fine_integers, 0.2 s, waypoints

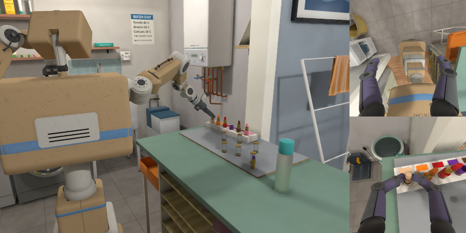R 316 -787 85, -2 -71 -70, -100 2 0, 9, tips 0 -12 144, 0 13 145. L 404 71 284, 0 0 -100, 0 -100 0, 126, tips 0 75 146, 0 -74 147. Base. Camera -961 -63 501, 90 -34 -27, -36 -93 -2
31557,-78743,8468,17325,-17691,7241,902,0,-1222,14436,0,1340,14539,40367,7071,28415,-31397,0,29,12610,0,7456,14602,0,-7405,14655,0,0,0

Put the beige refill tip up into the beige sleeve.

31370,-78672,7268,17377,-17768,7136,0,0,622,13536,0,-1666,12959,40393,6983,28433,-31400,3,11,12610,0,7456,14602,0,-7405,14655,15,4,12
